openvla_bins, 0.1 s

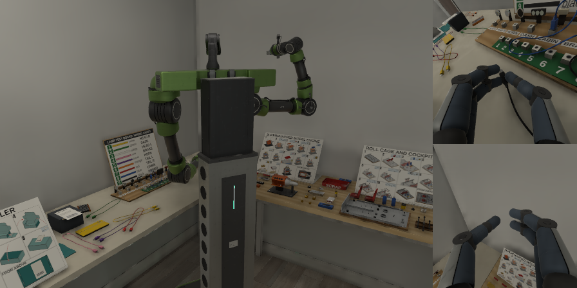R 354 -546 1941, 7 -13 99, 99 -7 -8, 15, tips 0 -16 145, 12 16 147, -12 15 147. L -276 221 2043, -81 55 -20, -13 16 98, 5, tips 0 9 145, 12 -17 146, -12 -10 145. Base. Camera 804, -1 -97 -26

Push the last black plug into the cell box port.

128 128 128 128 128 128 30 128 128 128 128 128 128 128 128 128 123 123 131 138 121 124 0 128 128 128 128 128 128 128 128 128 128 128 128
